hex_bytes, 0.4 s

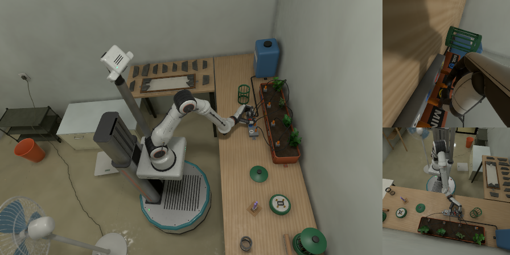R 268 1341 983, 92 38 -1, 2 -2 100, 3, tips 24 48 155, 26 81 157, 9 62 105, -14 57 94, -30 55 85. Base. Camera 1402, -12 81 57, 99 14 0

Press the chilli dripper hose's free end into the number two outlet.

800800800800800800FF07FD84080A7FF81C807800800800800800800800800800800800800
